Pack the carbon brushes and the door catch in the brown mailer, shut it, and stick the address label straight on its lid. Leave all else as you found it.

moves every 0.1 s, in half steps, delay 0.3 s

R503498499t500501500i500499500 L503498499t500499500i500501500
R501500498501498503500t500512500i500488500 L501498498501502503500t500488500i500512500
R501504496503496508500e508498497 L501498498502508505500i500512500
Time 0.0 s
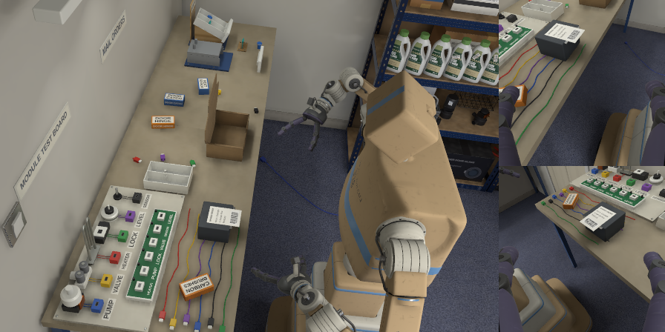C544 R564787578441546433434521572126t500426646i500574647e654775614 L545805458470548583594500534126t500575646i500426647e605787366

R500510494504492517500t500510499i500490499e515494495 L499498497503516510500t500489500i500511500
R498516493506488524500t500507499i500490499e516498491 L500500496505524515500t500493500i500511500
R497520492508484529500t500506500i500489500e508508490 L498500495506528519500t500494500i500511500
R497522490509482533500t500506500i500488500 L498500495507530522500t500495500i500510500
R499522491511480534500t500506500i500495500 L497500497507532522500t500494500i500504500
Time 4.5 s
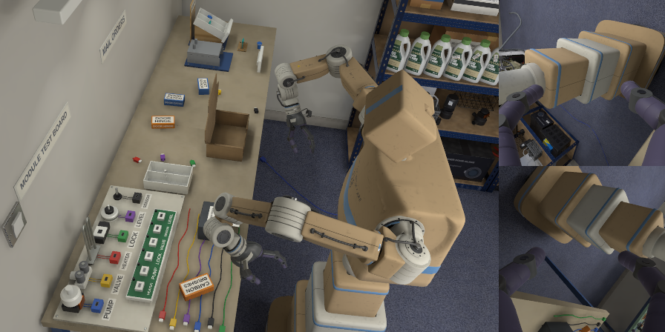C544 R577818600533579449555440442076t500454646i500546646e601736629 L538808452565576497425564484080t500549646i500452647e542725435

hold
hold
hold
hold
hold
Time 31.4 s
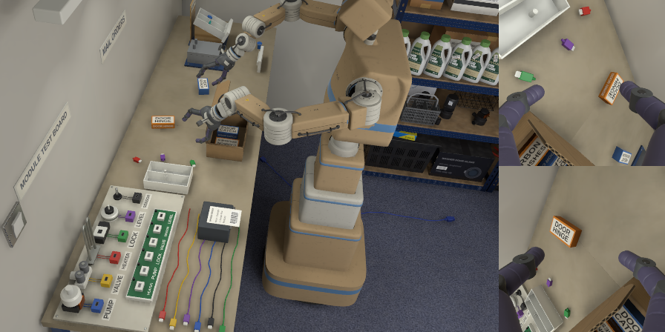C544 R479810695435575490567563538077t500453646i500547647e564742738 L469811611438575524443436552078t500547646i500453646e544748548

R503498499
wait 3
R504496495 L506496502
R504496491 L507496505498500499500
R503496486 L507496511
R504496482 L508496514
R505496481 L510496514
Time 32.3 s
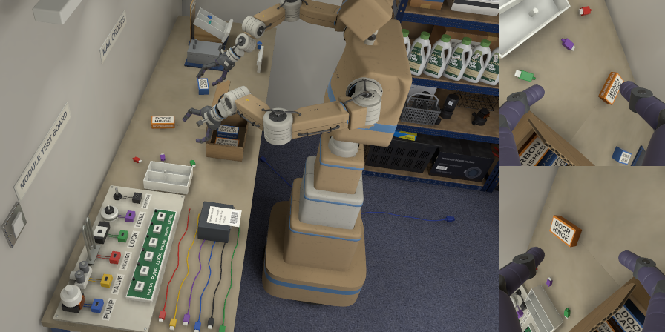C544 R479811694435575490567563539077t500453646i500547647e564742738 L469811611438575524443436552078t500547646i500453646e544748548

R505496481 L510494514
R508496484498502499500 L510496512
R511498487498504499500 L514496509500498500500
R519498490500506500500 L523498507500494500500
R527498491500508500500 L528500504500492500500
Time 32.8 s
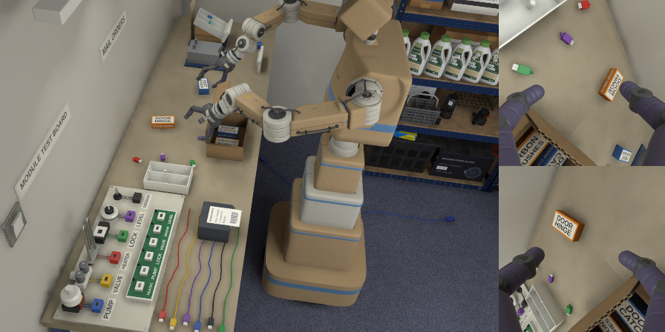C544 R479810690435575490567563539077t500453646i500547647e563742735 L471811614439575524442437552078t500547646i500453646e543748551

R531500492500510500500 L532500501500490500500
R530500490500512500500 L532500501501488498500
R528500487500514500500 L532500506501486498500
R528500483498514499500 L531500509500486500500
R527500480498514499500 L529500515500486500500i500503501
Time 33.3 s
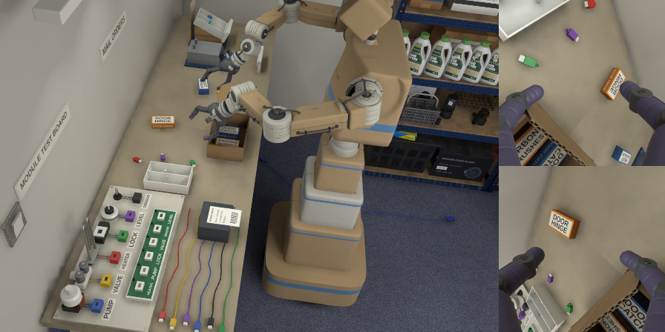C544 R484811688435575494570563534079t500453646i500548647e563743735 L476811615437575519439437549079t500547646i500452646e543749551

R525500479497516501500i500496500 L528500517503484499500i500504501
R520500480499516502500 L525500518503482499500i500505501
R519500479500516500500i500496500 L523500517502484501500
R517500479498516499500 L520500520500486500500
R514498475498514499500i500497500 L519500522500486500500i500503500
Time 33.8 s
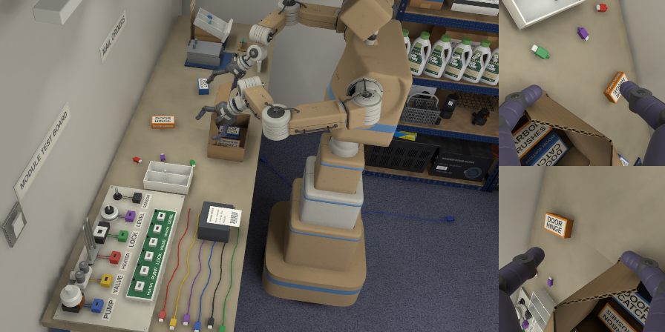C544 R491811684434575502573563525079t500453646i500549646e561744731 L483811617436576512434437541080t500548646i500451647e542750556

R512498475500510500500 L517498523i500503500
R510498474 L515498523502494501500
R505498474499504502500 L512498524
R505498476i500499501 L510500523501498503500i500501500
R509502482502502507500 L513502516500498506500
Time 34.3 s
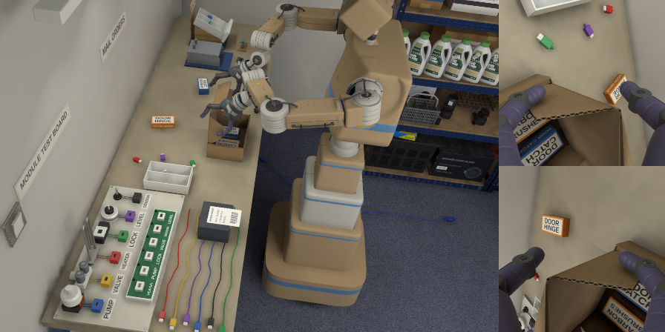C544 R494812679435576508576563518077t500453646i500546646e559745722 L487812621435576506430437535077t500548646i500454647e542751565

R516506487501500513500i500500501 L517506511500500513500
R522510491501498520500 L522508504502502518500i500499500
R526512495502496522500i500501500 L527510502504504523500
R528512494502492524500 L530514499505508526500i500498500e504518474
R530514494501486526500 L530514499505514527500
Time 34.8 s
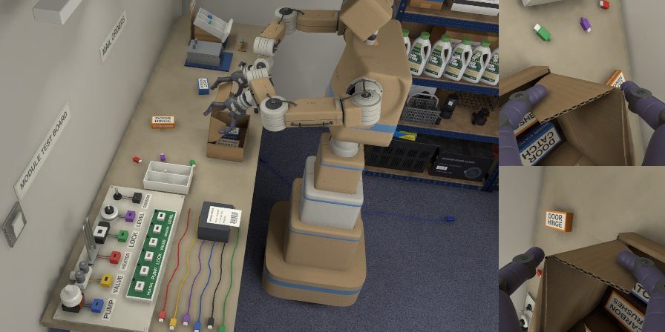C544 R496813674431571510572568517076t500453646i500545647e558746717 L490813626430571505434433533076t500548646i500455647e542753570

R530516494500482528500i500502500e505496527 L530514499505516527500i500498500
R531516497500482528500e497472514 L532516499505518526500
R531516497500482523500e495456492 L533518497504520523500i500498500
R532516501504484519500e487452467 L531516492499518519500
R529512507509484510500i500501499e489462466 L526514486491514512500e495456537
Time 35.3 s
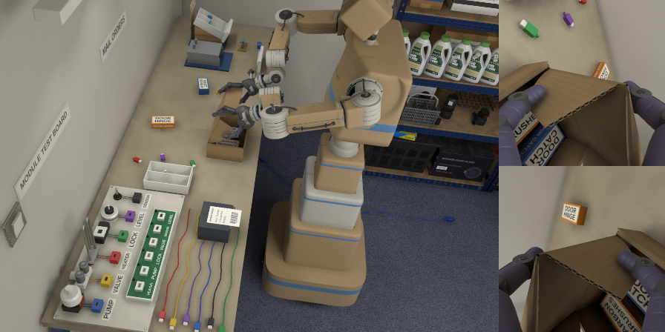C544 R502817672415553502552582525077t500453646i500546647e560751722 L497817626417553516455418536077t500548646i500454647e543756563

R529510509514486503500e494480481 L527514485485512505500t500499500e498484516
R533512504515490493500e500504504 L531516486484510496500
R533514502511494487500e507518522 L534516489485506488500t500497500
R530514501506498483500e508526529 L533514493490504486500i500501500
R526512499503500486500e508528524 L526512495494502487500t500497500
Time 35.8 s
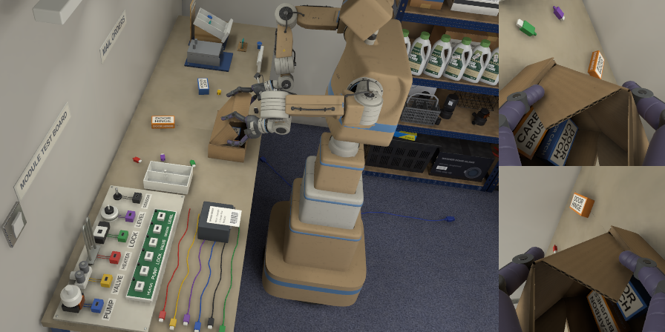C544 R509821673410544493538584538078t500452646i500547646e558742717 L504821624414544526471416546080t500549646i500452647e541744569

R518506498502500490500 L516506497497500492500t500497500
L509502499498500495500t500497500
R504498500
L504498500
hold
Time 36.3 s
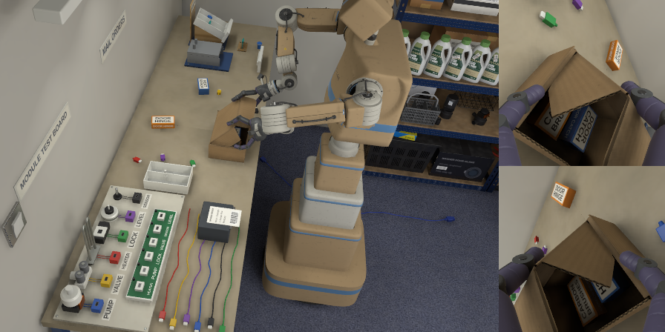C544 R515824673416554494547577543078t500452646i500547646e560749724 L510824622419554524464423552078t500548646i500453647e542751561

hold
R505482504496502499500
R509464510489504494500
R517440511482506487500
R523416507474508484500t500505500i500493501e518512548
R522406498470510482500t500501500i500497501e498458510
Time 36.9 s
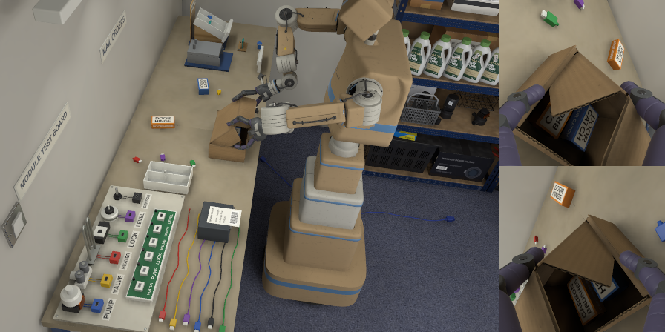C544 R515823674417555494548578542078t500452646i500547646e560749725 L510825622420555524463423552078t500548646i500453647e542751561

R521412478470512482500t500503500i500494500e481406478 Lt500498501
R513438447473514481500t500508500i500495500e477396447
R506466421475514480500e480416428
R501488402475514480500t500504500i500495500e485442420
R496500396475512480500t500501500e489474427
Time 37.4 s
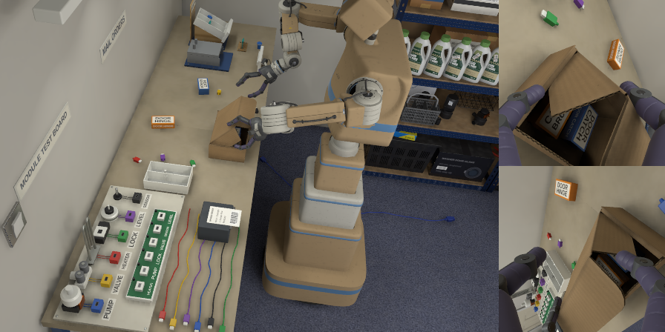C544 R520804673424564485561577520072t500455646i500543647e562742732 L510824622420555524463423552077t500547646i500453647e542751561

R496508409479510481500t500503499i500494499e491502443 Lt500498500
R498514431483506483500t500502500i500498500e495516468 L498496499
R500518460488504487500t500504499i500495499e496522488 L482492496498504495500e493458502
R500518483493502491500t500499500i500501500 L460488493496510488500e493430491
R501514498498500495500t500499500 L431490495497516480500t500500499e502438467
